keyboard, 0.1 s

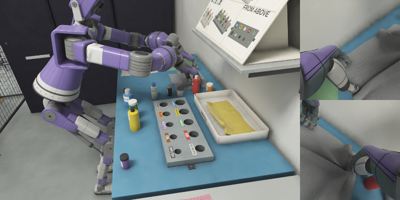R 184 582 1088, 0 100 0, 99 0 12, 0, tips 9 62 118, 22 56 124, 4 75 124, -13 65 122. L 193 579 1274, -7 100 0, -99 -7 -12, 60, tips 14 -9 125, 21 -86 125, 4 -82 125, -12 -85 122. Base. Camera 597, -4 52 85, 100 8 0

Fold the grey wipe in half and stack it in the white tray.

L> d2 r1 z4 index 0 1 0
